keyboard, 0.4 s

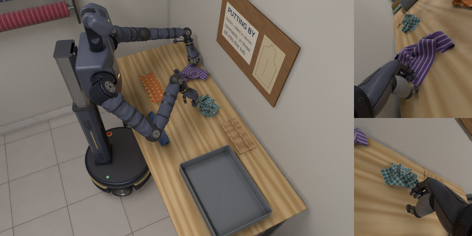R 88 1293 1118, -10 99 -1, 99 10 12, 26, tips 15 26 125, 21 68 125, 4 67 125, -13 68 122, -28 69 109. L 116 1399 1586, 0 100 1, -48 -1 88, 21, tips 15 -31 123, 21 -67 125, 4 -69 125, -12 -66 122, -28 -68 109. Base. Camera 1414, 1 79 61, 100 -1 0

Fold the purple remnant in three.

L> d1 s3 x21 thumb 3 -29 -11 index 0 17 -5 middle 0 10 -3 ring 0 3 0 little 0 3 0
